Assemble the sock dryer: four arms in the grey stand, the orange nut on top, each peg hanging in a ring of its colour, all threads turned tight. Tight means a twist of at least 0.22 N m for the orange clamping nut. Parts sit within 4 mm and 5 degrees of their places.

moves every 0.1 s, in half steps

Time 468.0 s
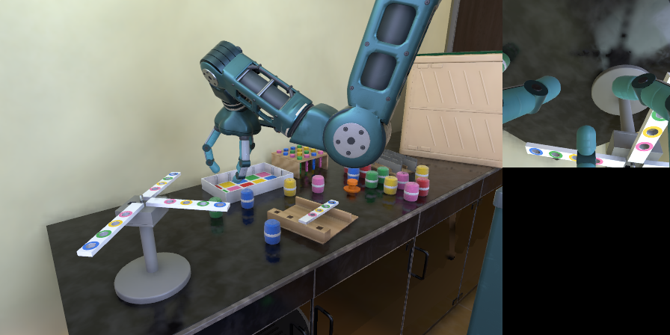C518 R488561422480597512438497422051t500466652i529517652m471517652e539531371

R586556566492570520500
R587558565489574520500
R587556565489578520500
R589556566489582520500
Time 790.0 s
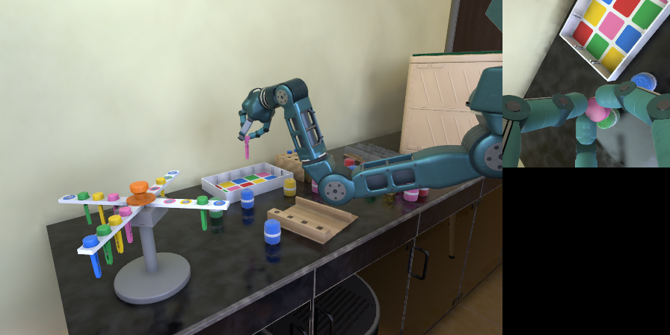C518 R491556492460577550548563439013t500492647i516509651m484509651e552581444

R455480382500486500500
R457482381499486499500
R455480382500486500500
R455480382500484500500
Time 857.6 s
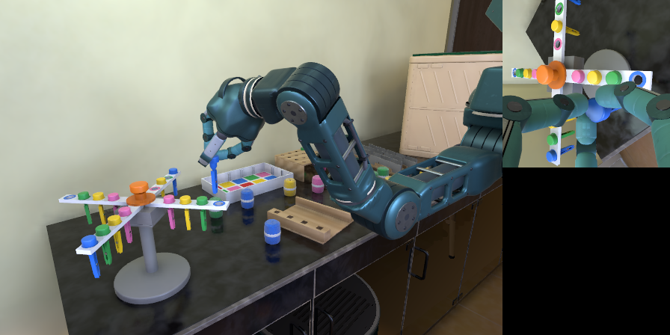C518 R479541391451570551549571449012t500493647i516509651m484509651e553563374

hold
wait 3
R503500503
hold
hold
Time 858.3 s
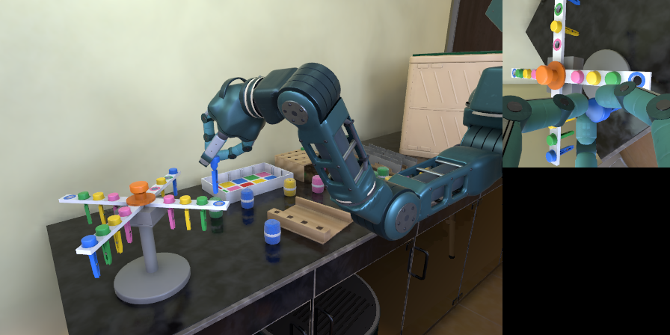C518 R479541392451570551549571449012t500493647i516509651m484509651e553564374

hold
R500512520499500499500i485491492m515491492
R501524537t500501499i484491491m516491491
R499530538
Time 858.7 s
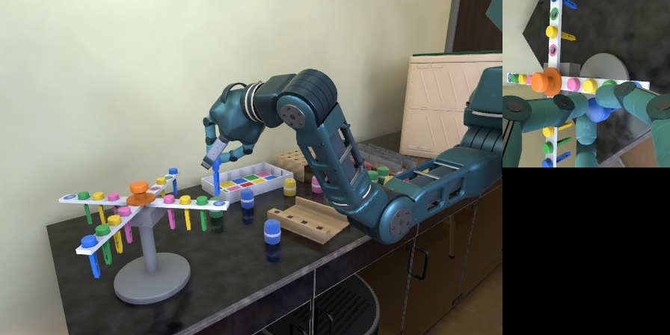C518 R479545396451571551549570449012t500493647i516509651m484509651e553567376

R499528524t500501499
R500526508
R500522500
R501520499
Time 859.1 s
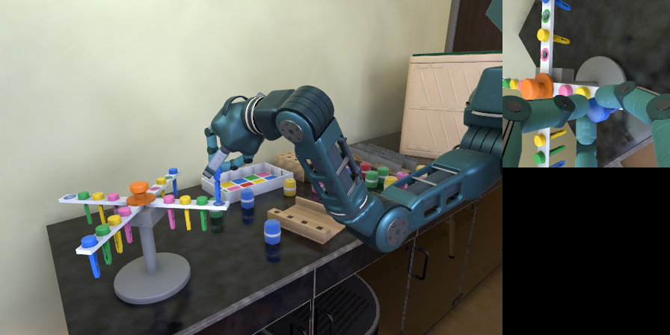C518 R479550398451571551549570449012t500494646i516509651m484509651e553573378

R500520500
R500514500
hold
R501500501
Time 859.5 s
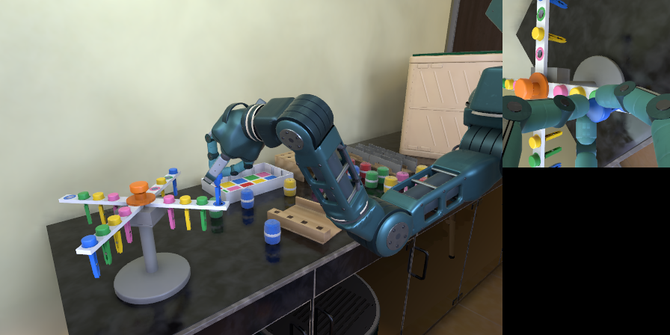C518 R479552398451571551549570449012t500494646i516509651m484509651e553575378

hold
R500502500
R500518500
R500536500
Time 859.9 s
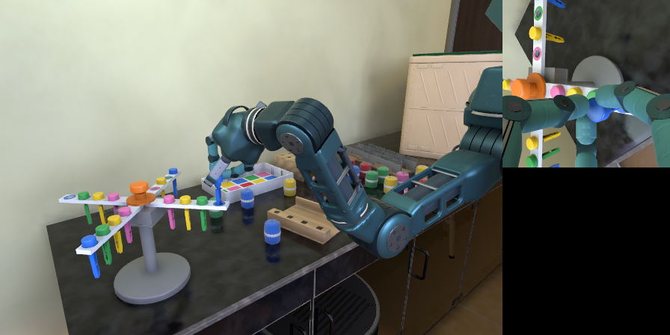C518 R479555398451571551549570449012t500494646i516509651m484509651e554576379

R500546500
R500546500
R500536500
R500526500
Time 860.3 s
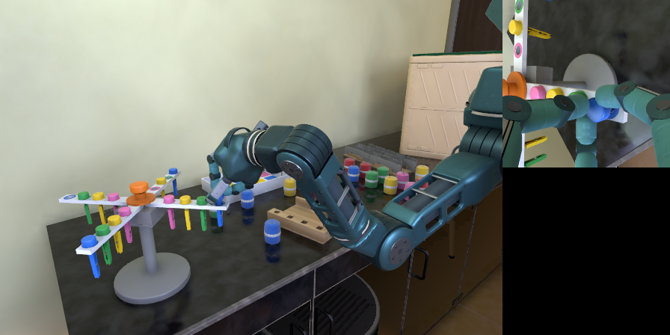C518 R479563398451571551549570449012t500494646i516509651m484509651e556583380

R500520503
R499520501
R497524503
R496530504
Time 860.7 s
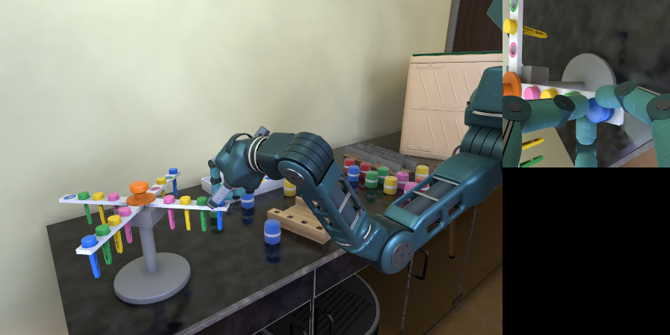C518 R479566399450570551549571449011t500494646i516509651m485509650e557586380

R494528503
hold
hold
hold
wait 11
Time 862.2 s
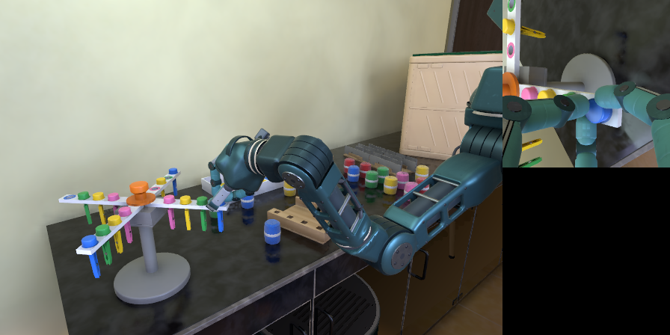C518 R479566399450570551548571449011t500494646i515509651m485509650e557586380

R499508501
R501500501
R501500501t500495502i490494495m511494495
Rt500487505i499500499m501499499
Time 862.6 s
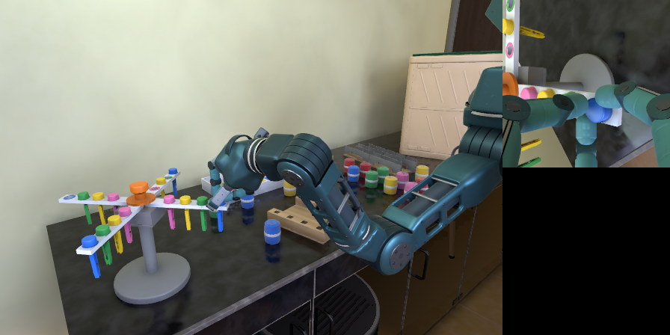C518 R479566399451571551549570449014t500491647i516509651m484509651e557586380

Rt500482506i506503501m494503501
Rt500486504i507504501m493504501
Ri507504502m493504502
R501498499
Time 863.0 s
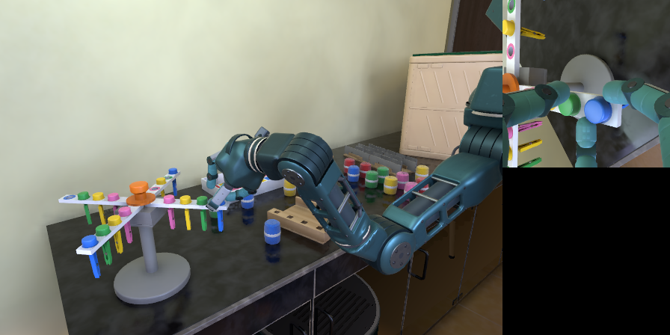C518 R480566399451571551549571449033t500475652i523513653m481511651e557586380

R500482497i501501500m493504502
R497462503m494504503
R493448527500504500500m498501501
R488448558500508500500i499500500m502499500
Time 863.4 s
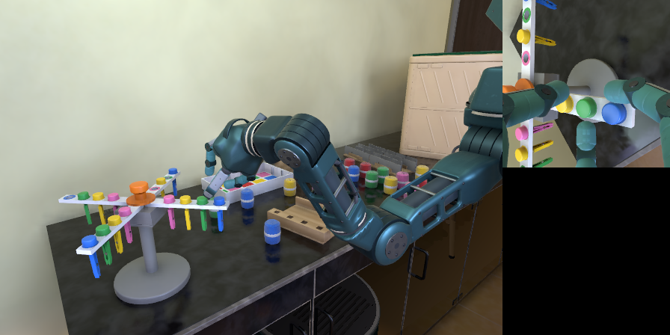C518 R479558402452571552548570448038t500474652i523513652m475515653e554581380

R480466592500512500500
R474486619500514500500
R474506631500514500500
R480514630500512500500
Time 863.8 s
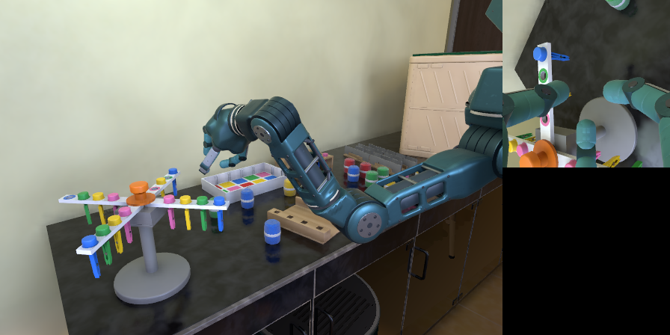C518 R475556427458571556544570443036t500474652i522513652m477513653e548577393

R484520629501512501500
R490520629501512501500
R494520630500512500500
R498518632500510500500
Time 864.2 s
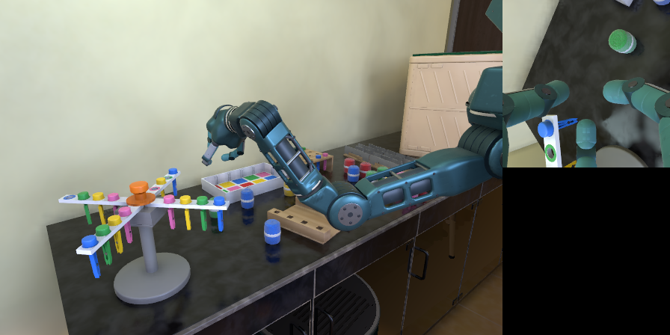C518 R473560455463571559539570440036t500474652i522513652m477513653e546579409

R504518631501510501500
R511518630501510501500
R516518630501510501500
R521518628501510501500
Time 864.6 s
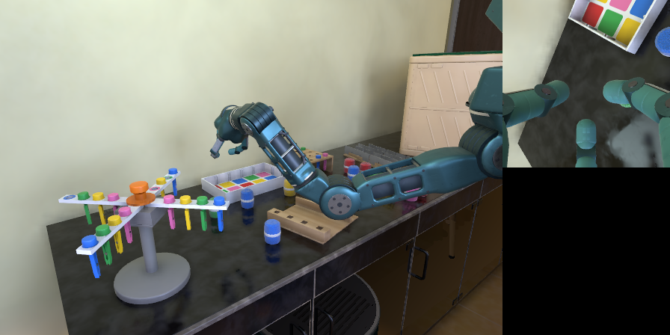C518 R477564482467571562534571438036t500474652i522513652m477513653e548581426

R526518628500510500500
R532516625500508500500
R538516625501508501500
R543518622501508501500
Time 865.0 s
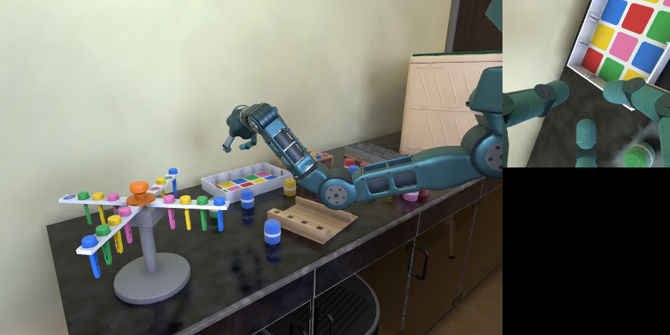C518 R484567509471571565529571436036t500474652i522513652m477513653e552583441

R547518621500508500500
R553516618500506500500
R557516616501506501500
R564520615501506501500
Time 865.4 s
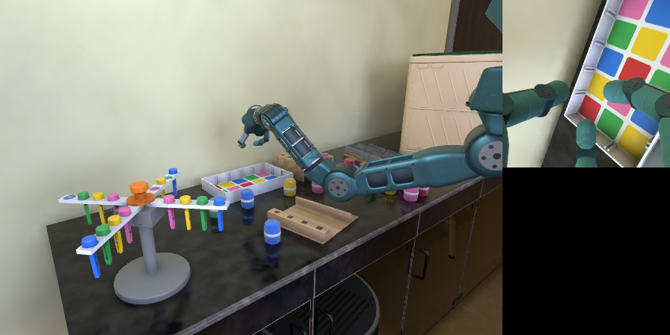C518 R496571533474570566526571435036t500474652i522513652m477513653e559584455

R568520611501506501500
R575518609501506501500
R578518603501506499500
R581520600501506499500
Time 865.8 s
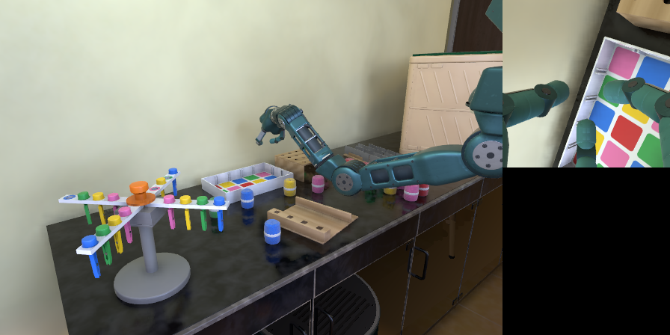C518 R513575556477570567524571434036t500474652i522513652m477513653e568586467

R585522596500506500500
R591524593501506501500
R596524590501506501500
R598524586500506500500
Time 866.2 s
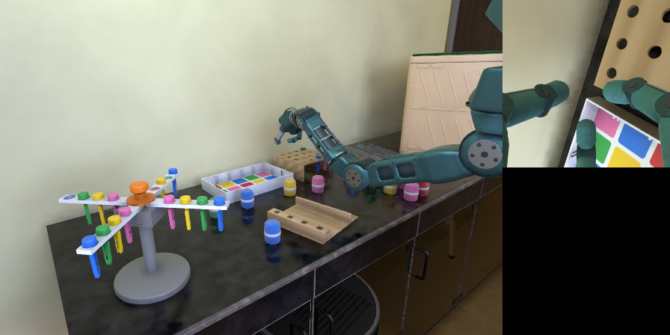C518 R533580575479570569520572433035t500474652i522513652m477513653e580587477

R598522580500506500500
R588522571
R573520557501504501500
R557516541501504501500
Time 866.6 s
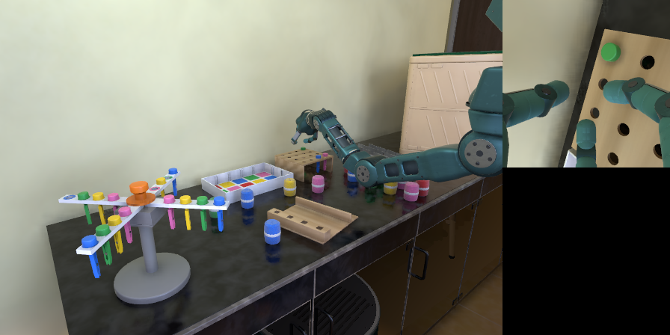C518 R550585588481570569518572433035t500474652i522513652m477513653e591587484

R540512528501504499500
R530508521
R519504515500502500500
R514504511
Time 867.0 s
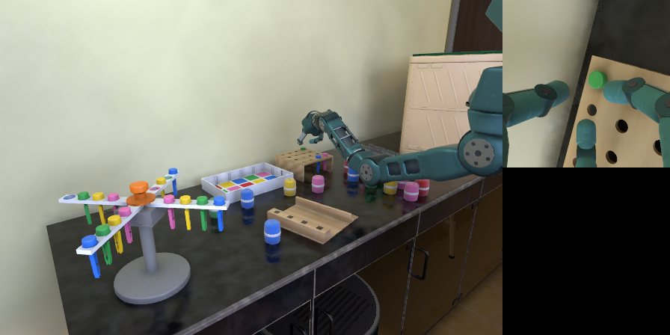C518 R556586592483570570517572432035t500474652i522513652m477513653e594587486

R509500506
R504500501
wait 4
R499500499
hold
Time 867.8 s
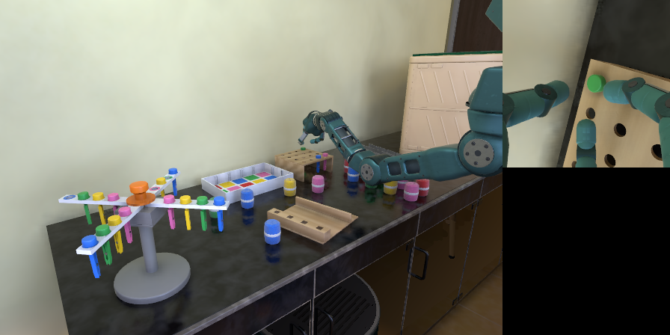C518 R557587593483570570517572432035t500474652i522513652m477513653e595587486

hold
R497500500
hold
R497500503
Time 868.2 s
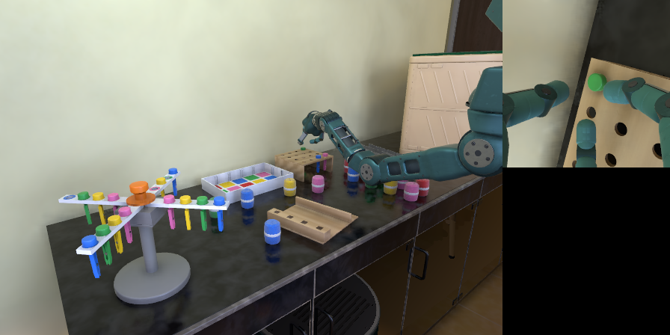C518 R557587593483570570517572432035t500474652i522513652m477513653e595587486

R495510514
R491520530
R489524540
R489524540
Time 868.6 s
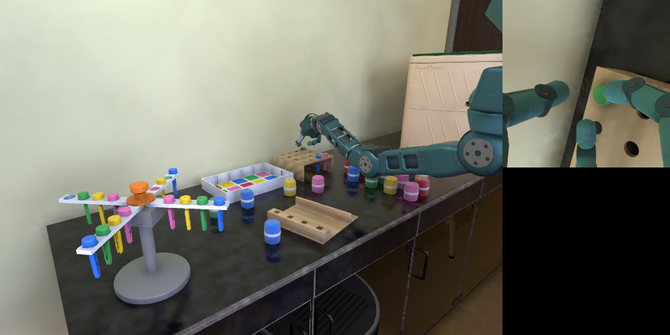C518 R555591599483570570517572432035t500474652i522513652m477513653e594581488

R492524526
R497526511
R500524503
R501520501
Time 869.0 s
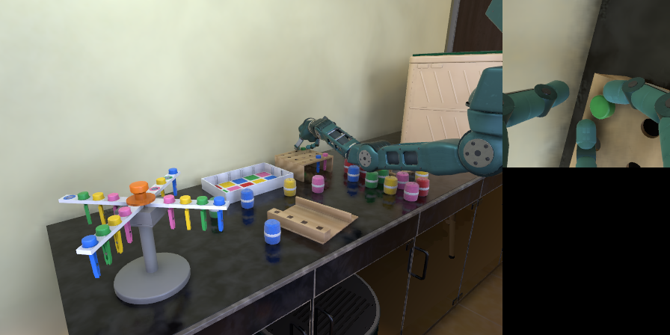C518 R554596602483570570517572432035t500474652i522513652m477513653e594577490

R500512500
R501506501
hold
Rt500503500i498499500m502499500
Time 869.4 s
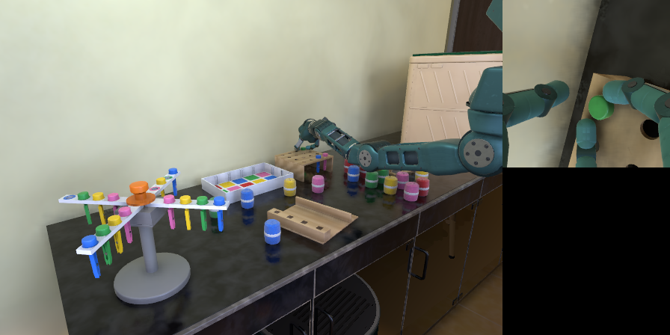C518 R554596602482569570517572433034t500474652i522513652m478513652e594577490

Rt500508500i493496500m507496500
Ri495497500m505497500
Rt500504499i495497498m506497498
Rt500507497i490494495m510494495
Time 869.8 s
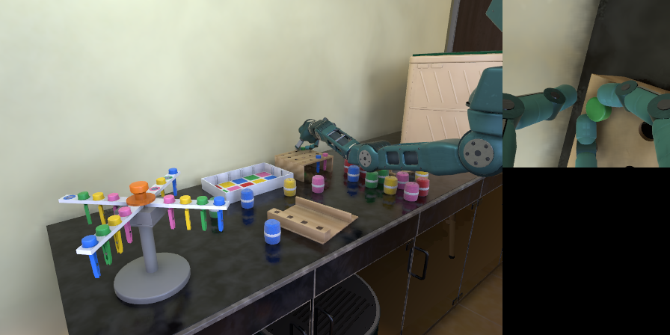C518 R554597602483570570517572432021t500482652i517510652m483510652e594577490

Rt500510494i484491491m516491491
hold
R499498499
Rt500501500
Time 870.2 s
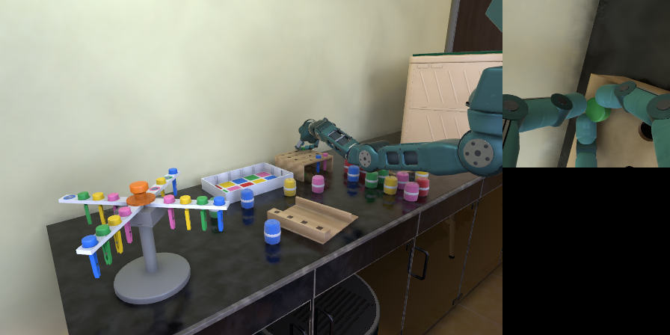C518 R554597602483570570517572432013t500491646i516509651m484509651e594577490

hold
hold
hold
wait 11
R501500501
